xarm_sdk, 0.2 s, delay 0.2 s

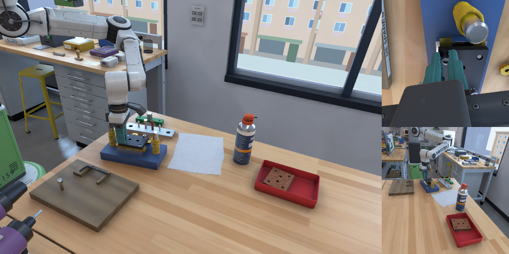R 735 15 90, 0 0 -100, -32 95 0, 11. Base. Camera 1281 -687 667, -31 80 -51, 92 38 4
arm.set_servo_cartesian([734.9, 15.4, 89.9, -179.9, 0.0, -161.3])
arm.set_gripper_position(104)
base.move(0.0, 0.0, 0.0)

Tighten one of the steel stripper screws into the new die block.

arm.set_servo_cartesian([735.1, 15.3, 89.5, -179.9, -0.1, -193.3])
arm.set_gripper_position(239)
